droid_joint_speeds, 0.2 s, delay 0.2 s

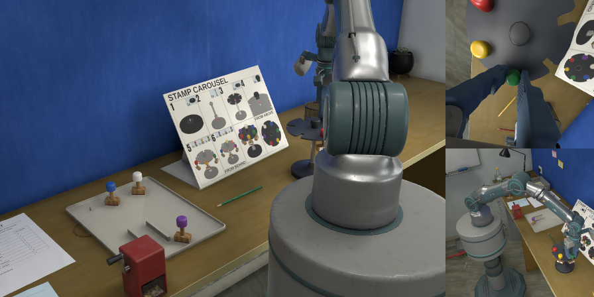R joints 42 58 69 0 53 43, 543 -463 171, -1 0 -100, 100 10 -1, 24. Torso joints 260. Base. Camera -465 636 755, 74 -52 -43, -58 -81 -1

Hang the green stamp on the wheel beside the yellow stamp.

[0.01, -0.01, 0.03, 0.04, -0.03, -0.04, 0.59, 0.000, 0.000, 0.000, 0.00]
